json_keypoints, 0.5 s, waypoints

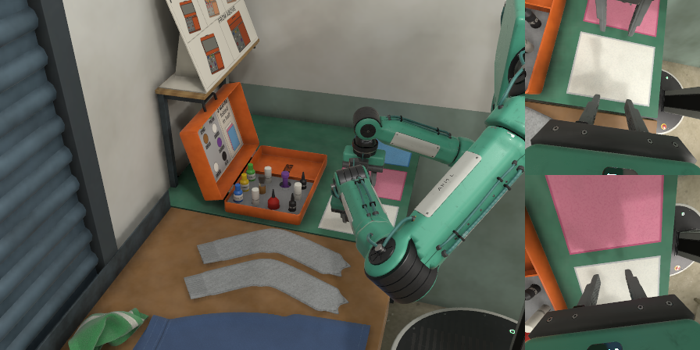R 433 -88 57, 0 -1 -100, -100 -3 0, 46. L 420 65 57, -1 -47 -88, -100 1 1, 47. Base. Camera 251 1264 999, 28 -78 -55, -95 -32 -3
{"right": {"points": [433.0, -86.4, 176.8, 466.4, -87.1, 56.8, 399.9, -89.2, 56.8]}, "left": {"points": [421.1, 121.1, 162.7, 386.7, 65.2, 56.9, 453.3, 64.8, 56.4]}, "base": [0.0, 0.0, 0.000]}

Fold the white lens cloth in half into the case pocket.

{"right": {"points": [423.3, -88.7, 143.8, 456.0, -89.3, 23.7, 389.5, -89.5, 24.0]}, "left": {"points": [421.7, 100.3, 134.3, 387.4, 43.8, 28.8, 453.9, 43.5, 28.3]}, "base": [0.1, 0.2, 0.000]}
